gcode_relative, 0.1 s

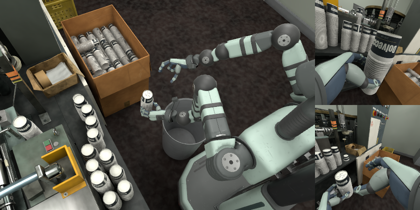R 540 136 852, -11 68 -73, 98 20 4, 63, tips 13 1 105, 20 77 105, 5 77 105, -9 34 56. L 520 242 683, 91 -1 -42, -1 -100 -1, 53, tips 13 -6 104, 20 -73 106, 5 -70 105, -9 -36 47. Camera 28 545 1726, 40 -29 -87, -51 -86 5

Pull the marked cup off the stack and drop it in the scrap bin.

T1 G91 G1 X3.5 Y11.6 Z-6.4 A-2.2 B0.2 C1.6 S63.3
T2 G91 G1 X8.0 Y-7.6 Z-0.8 A0.2 B-0.4 C-3.0 S38.5
